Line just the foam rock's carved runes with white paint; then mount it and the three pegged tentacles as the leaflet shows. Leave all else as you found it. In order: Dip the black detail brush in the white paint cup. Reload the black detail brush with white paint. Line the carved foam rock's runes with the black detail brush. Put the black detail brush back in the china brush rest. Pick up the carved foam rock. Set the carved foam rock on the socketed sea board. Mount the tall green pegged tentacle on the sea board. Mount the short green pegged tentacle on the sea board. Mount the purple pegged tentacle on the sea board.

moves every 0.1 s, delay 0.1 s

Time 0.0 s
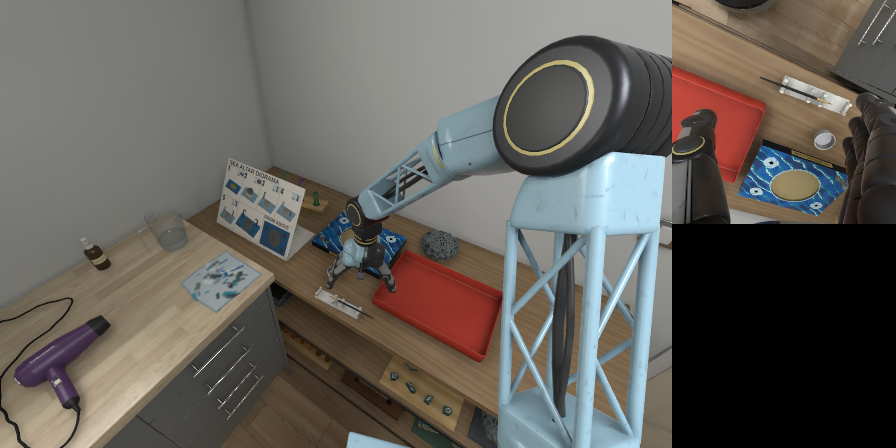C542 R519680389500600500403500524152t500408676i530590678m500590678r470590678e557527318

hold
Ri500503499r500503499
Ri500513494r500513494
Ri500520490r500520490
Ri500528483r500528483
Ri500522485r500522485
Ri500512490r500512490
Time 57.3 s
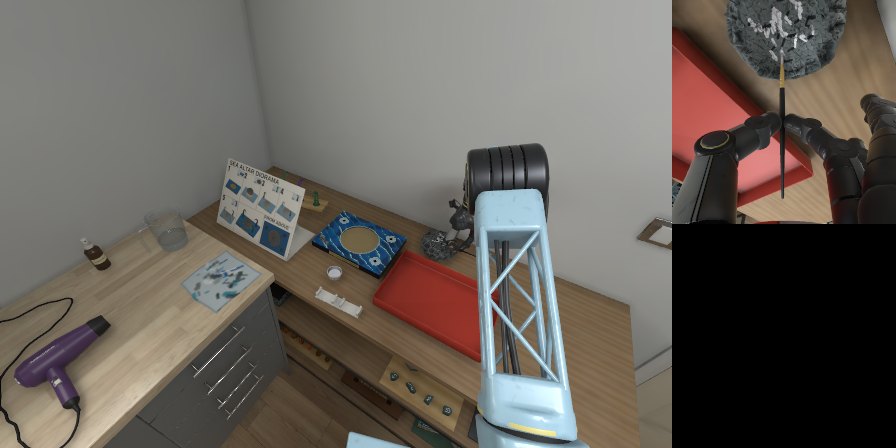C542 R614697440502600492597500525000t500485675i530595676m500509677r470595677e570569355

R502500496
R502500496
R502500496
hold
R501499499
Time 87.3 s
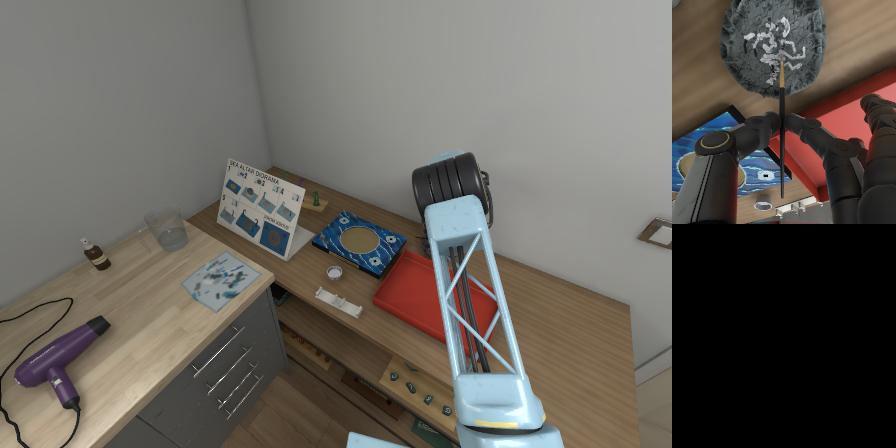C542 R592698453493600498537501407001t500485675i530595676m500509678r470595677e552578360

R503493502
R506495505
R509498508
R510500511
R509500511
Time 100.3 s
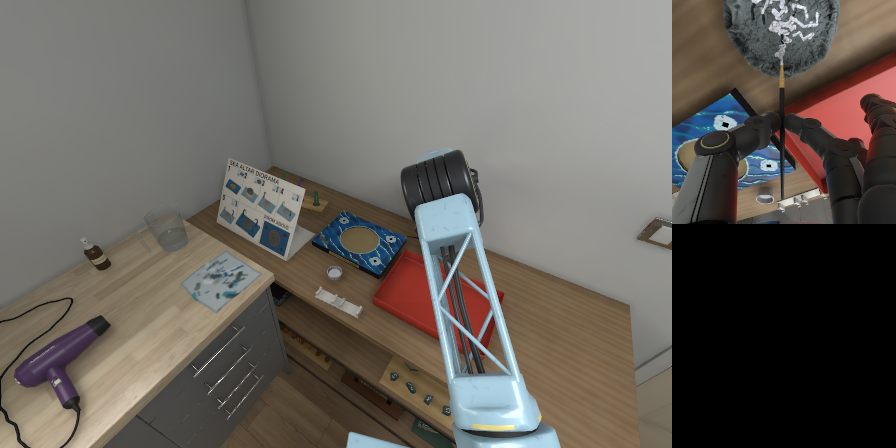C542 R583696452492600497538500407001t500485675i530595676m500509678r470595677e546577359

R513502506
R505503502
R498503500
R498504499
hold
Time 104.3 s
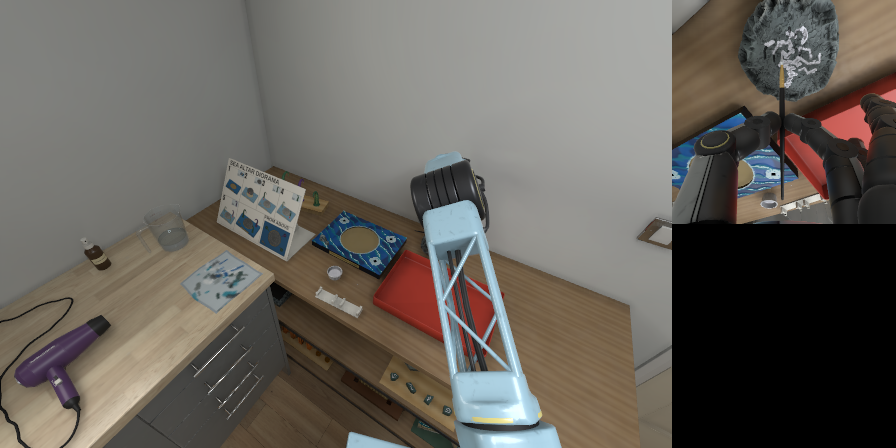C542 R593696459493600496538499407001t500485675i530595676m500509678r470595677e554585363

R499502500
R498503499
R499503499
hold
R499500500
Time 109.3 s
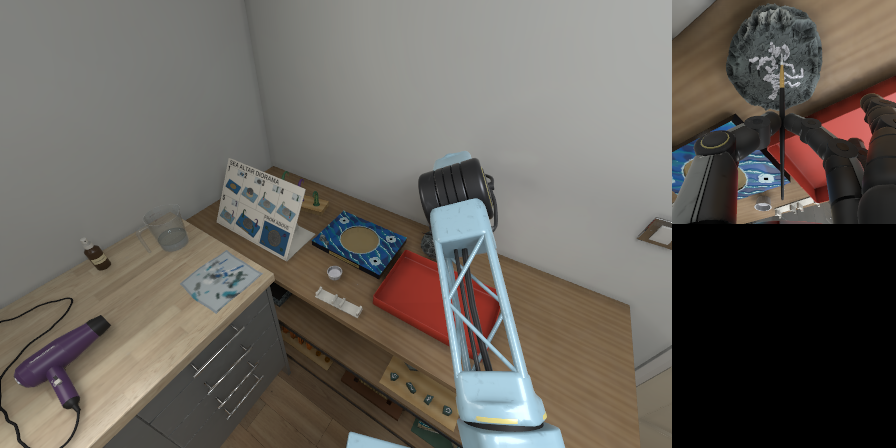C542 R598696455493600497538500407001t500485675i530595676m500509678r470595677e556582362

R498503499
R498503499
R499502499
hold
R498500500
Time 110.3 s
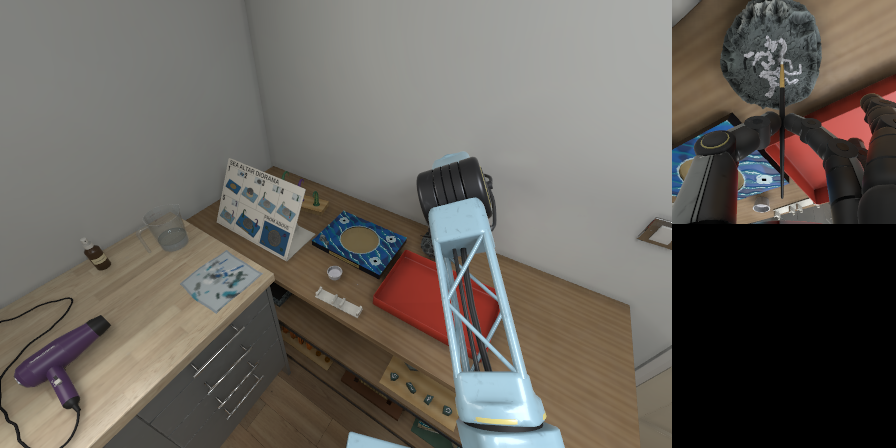C542 R597697454493600496538500407001t500485675i530595676m500509678r470595677e555581362

R496496499
R490500498
R490502498
hold
hold
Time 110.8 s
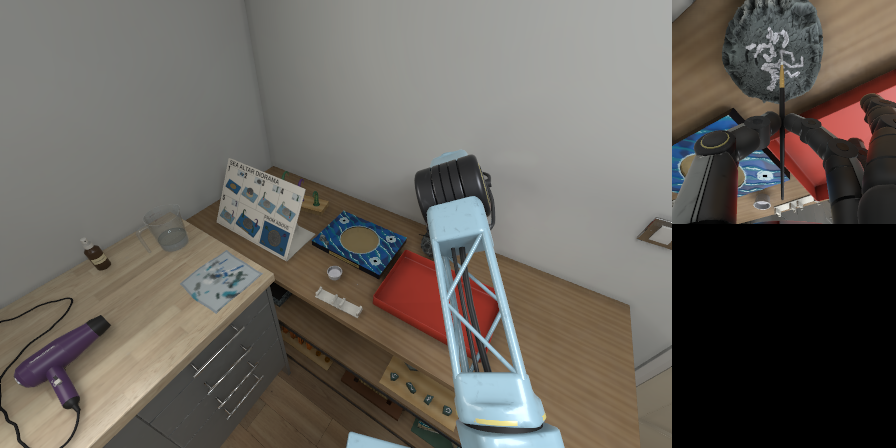C542 R595696454492600497538500407001t500485675i530595676m500509678r470595677e553580361

hold
R499502500
R498504499
hold
hold
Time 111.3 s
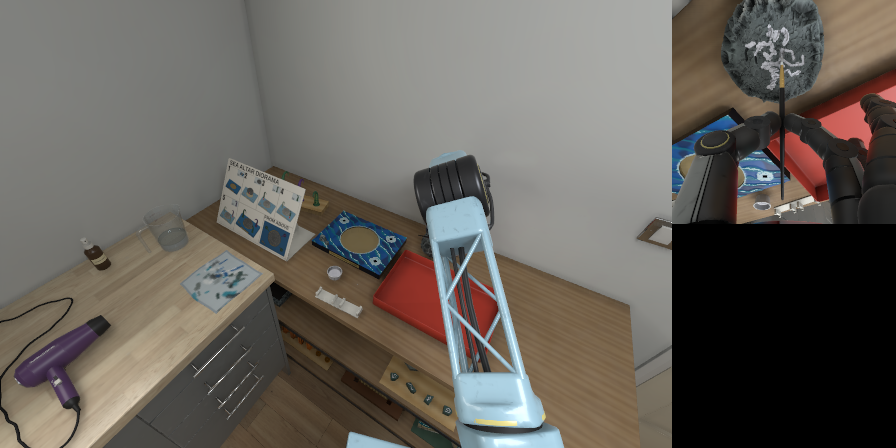C542 R594697453493600496538500407001t500485675i530595676m500509678r470595677e553580361

R498500499
R497500498
R496500498
R496499498
hold
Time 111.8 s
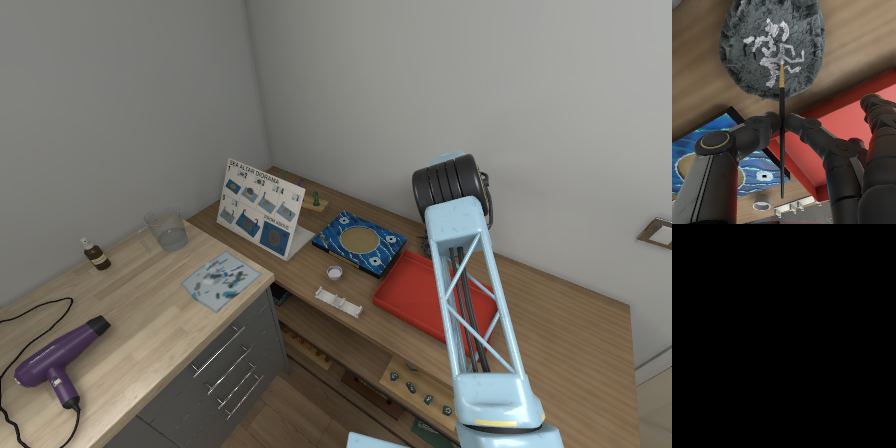C542 R593697453493600497538500407001t500485675i530595676m500509678r470595677e552579361

hold
R501497500
R502494502
R500494508
R497498515
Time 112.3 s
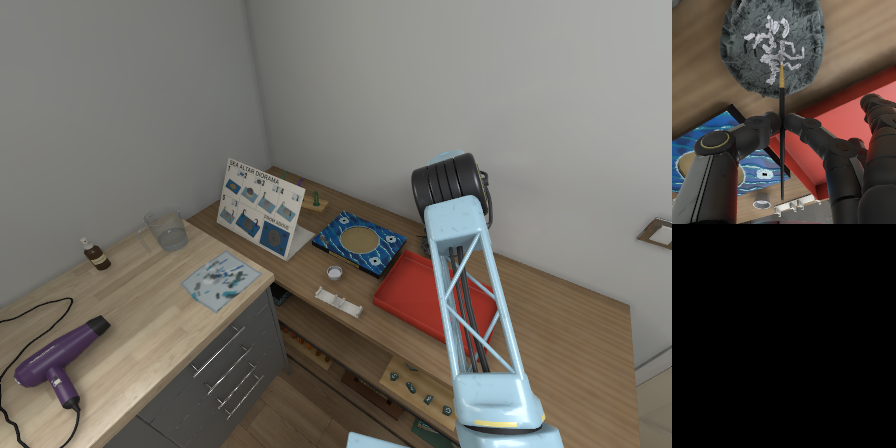C542 R592696453493600496538500407001t500485675i530595676m500509678r470595677e552579360

R495501519
R495502518
R497501511
R498503504
R499503500
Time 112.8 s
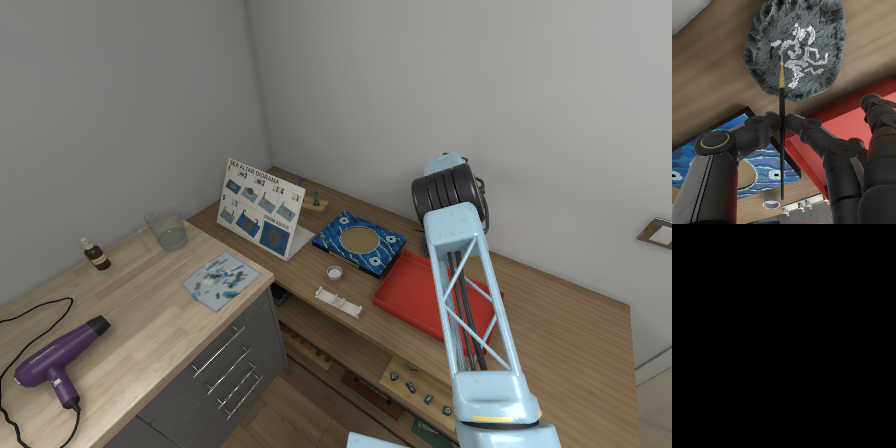C542 R590696460493600496538499407001t500485675i530595676m500509678r470595677e553586363

R499504499
hold
R499501499
R498500499
R497499498
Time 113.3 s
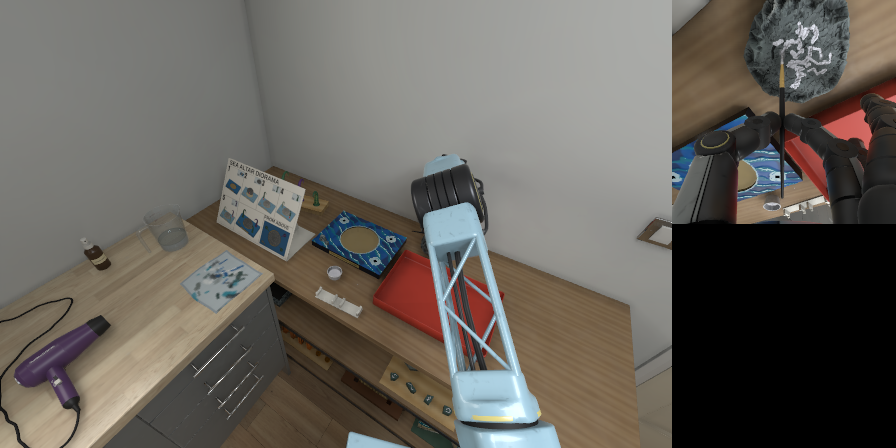C542 R590697460493600496538500407001t500485675i530595676m500509678r470595677e553586363

R496499498
R496499498
R496500498
R497500498
R498500499
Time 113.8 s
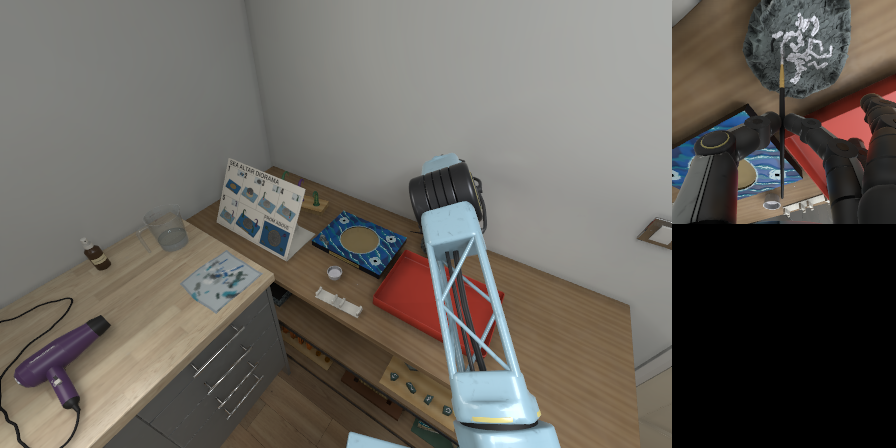C542 R588697459492600496538500407001t500485675i530595676m500509678r470595677e552585363

hold
R501497501
R504494502
R509495508
R512500513
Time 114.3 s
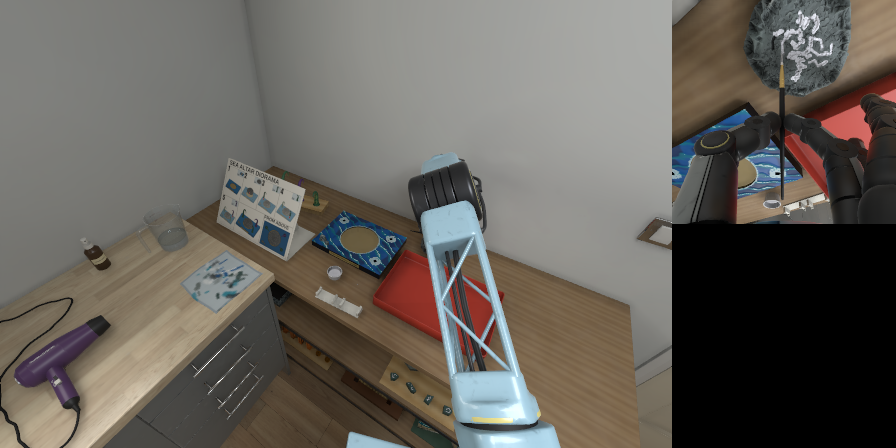C542 R588696460493600497538500407001t500485675i530595676m500509678r470595677e552584363

R508504511
R503504504
R498502499
R498503499
hold
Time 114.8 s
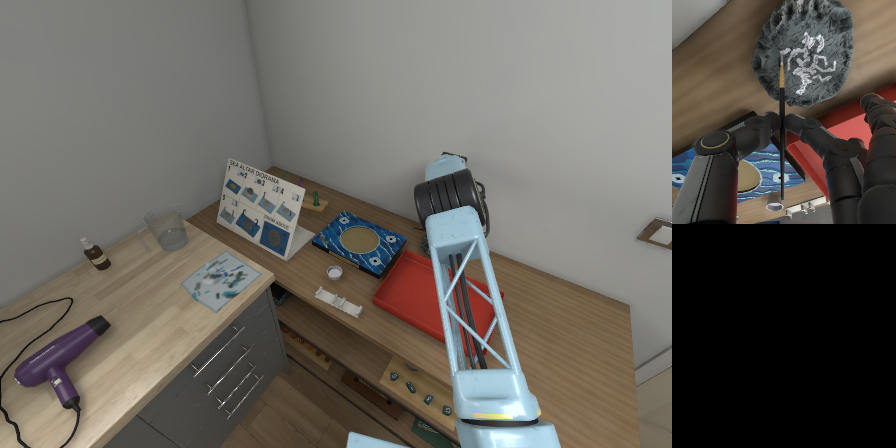C542 R591697463492600496538499407001t500485675i530595676m500509678r470595677e556589365

hold
R499500499
R497500499
R496499500
R496498501
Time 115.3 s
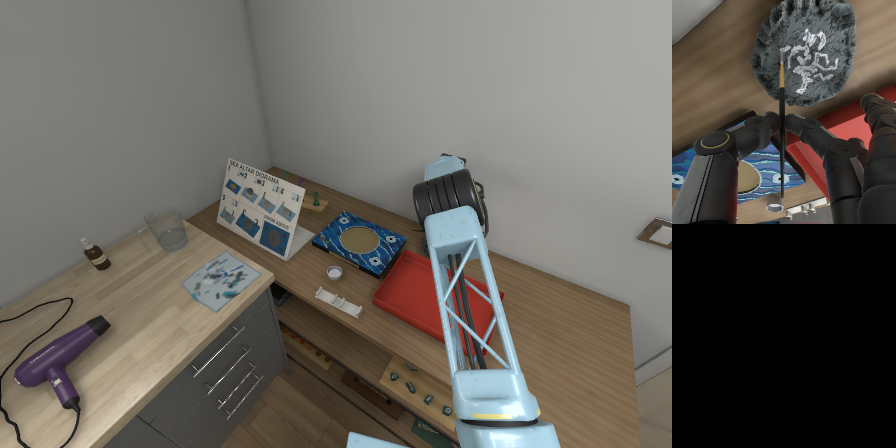C542 R590698463492600496538500407001t500485675i530595676m500509678r470595677e555589365

R496498499
R496499498e493498499
R495499497
R495500497
hold
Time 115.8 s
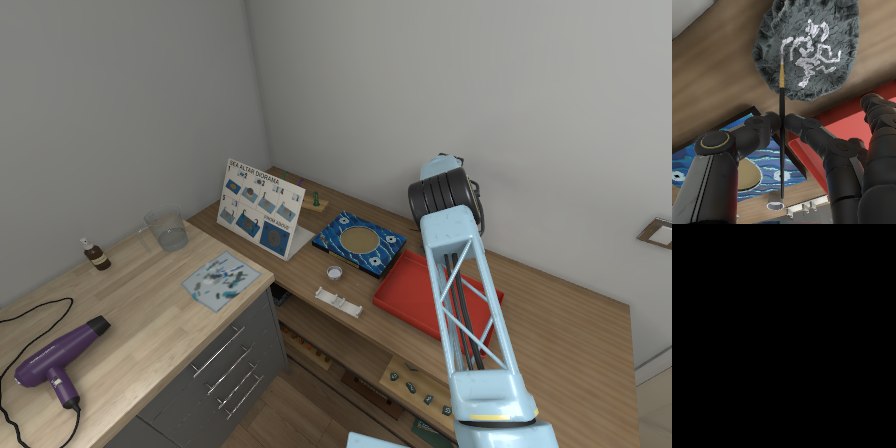C542 R588697463492600497538500407001t500485675i530595676m500509678r470595677e552588364

R500499500
R502496501
R503494501
R507494499
R511498497
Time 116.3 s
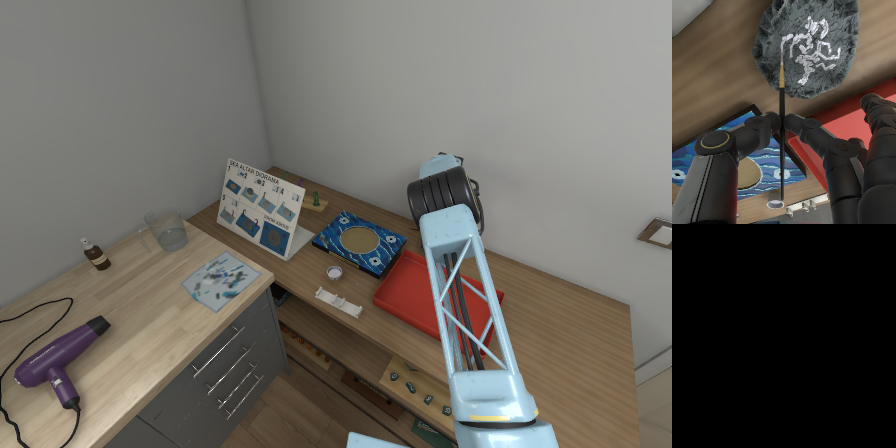C542 R588696462493600497538500407001t500485675i530595676m500509678r470595677e552587364

R513500496
R513500496
R513500496
R514500496
R514502496
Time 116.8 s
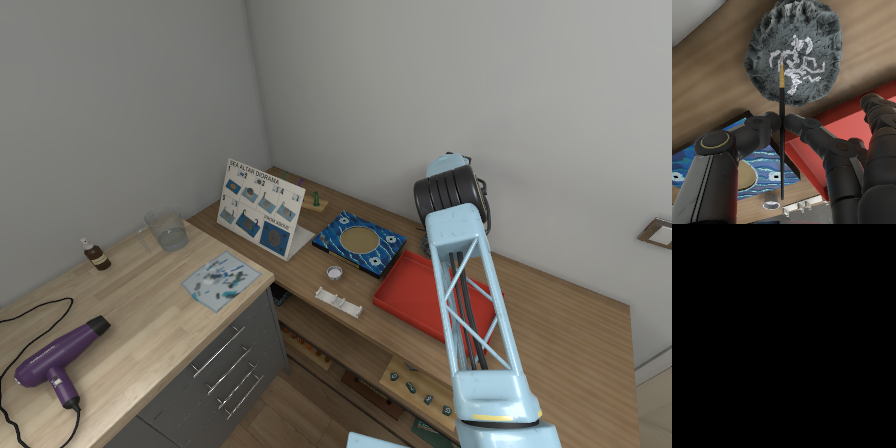C542 R594696461492600496538500407001t500485675i530595676m500509678r470595677e555586364

R512502496
R508502497
R503501499
hold
hold
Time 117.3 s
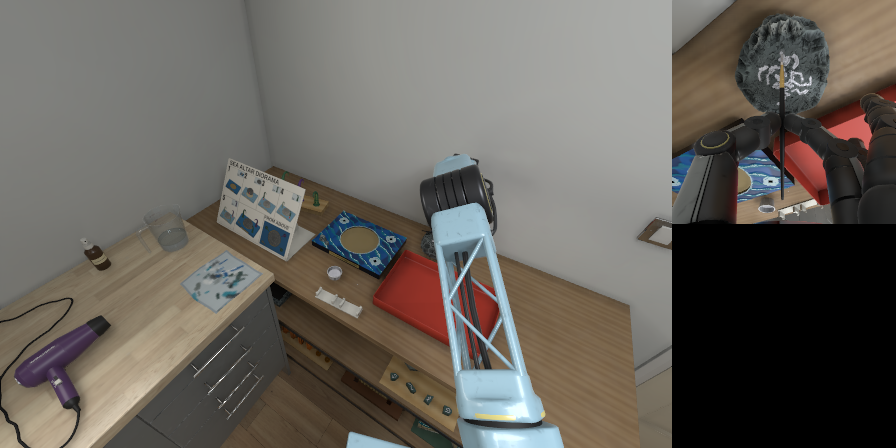C542 R599696459492600496538500407001t500485675i530595676m500509678r470595677e558586364

R499502499
R498503499
R498503499
hold
R499500499
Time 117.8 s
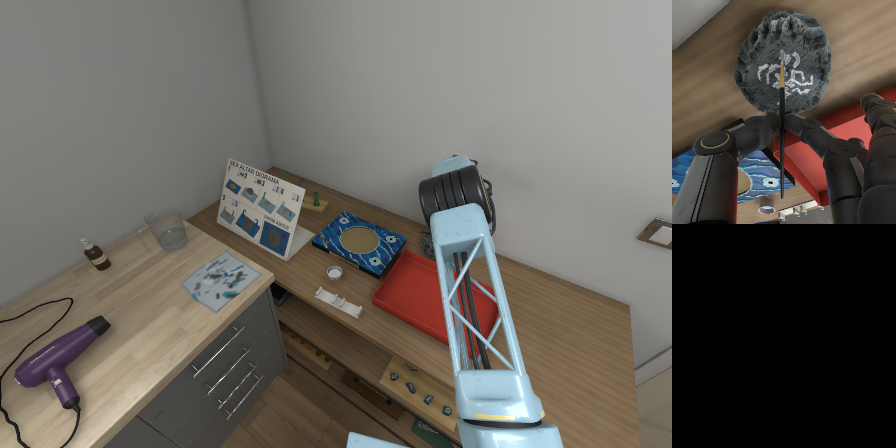C542 R598697459492600497538500407001t500485675i530595676m500509678r470595677e557587364

R498500499
R497500499
R499499499
R501496500
R503494500
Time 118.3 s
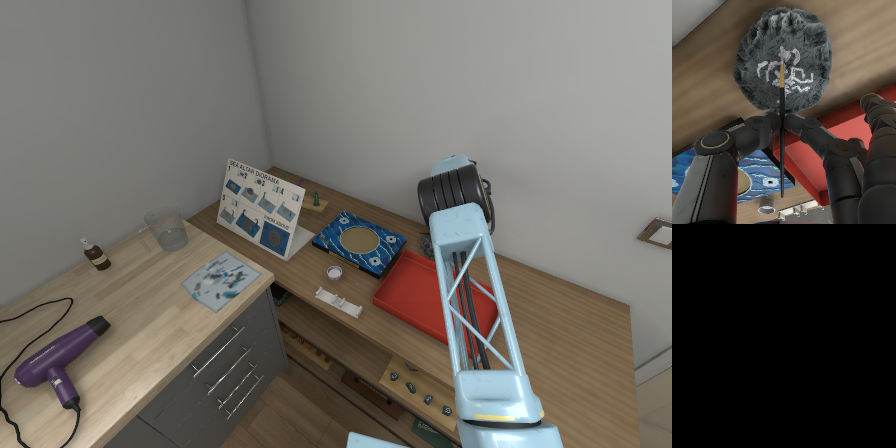C542 R597698459493600496538500407001t500485675i530595676m500509678r470595677e557586363

R505495496
R506498491
R504501492
R501502496
R498504499
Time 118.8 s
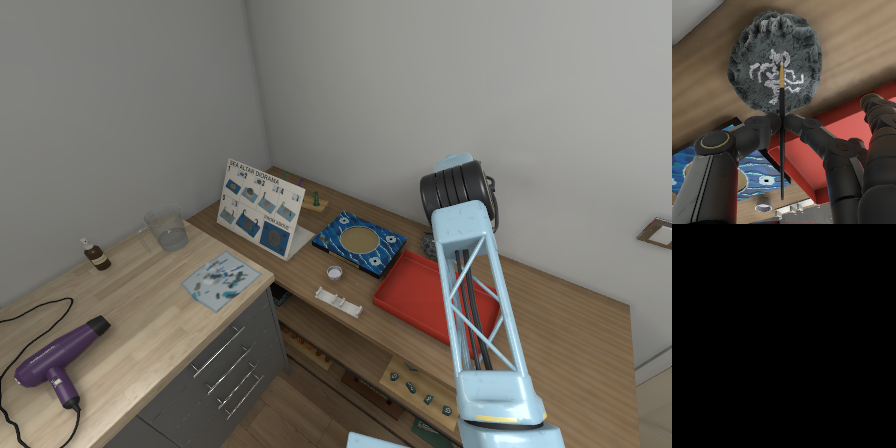C542 R599696456492600497538500407001t500485675i530595676m500509678r470595677e557583363

R498504499
hold
hold
R499500501
R498500503
